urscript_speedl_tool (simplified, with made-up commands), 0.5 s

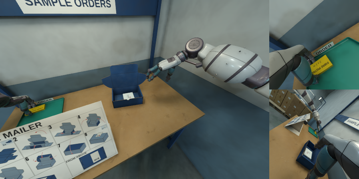R 160 335 509, -25 96 16, -95 -21 -21, 119, tips 21 -14 152, 30 124 155, 6 131 154. L -765 542 411, -6 100 -4, 53 0 -85, 49, tips 22 -24 153, 30 -94 154, 6 -94 154. Base. Head 3 40. Camera 567, 0 64 77, 100 0 0

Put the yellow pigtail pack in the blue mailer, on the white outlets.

right: speedl(in_tool([0.000, 0.000, 0.000, 0.00, 0.00, 0.00]), a=5)
right: rq_move(0)
right: set_thumb([0.000, 0.000, 0.000])
right: set_index([0.000, 0.000, 0.000])
right: set_middle([0.000, 0.000, 0.000])
left: speedl(in_tool([-0.002, -0.002, -0.031, 0.00, 0.00, 0.00]), a=5)
left: rq_move(185)
left: set_thumb([-0.001, -0.014, -0.004])
left: set_index([-0.002, 0.015, -0.003])
left: set_middle([0.000, 0.011, -0.002])
set_base([0.000, 0.000, 0.000])
set_head([0.00, 0.00])
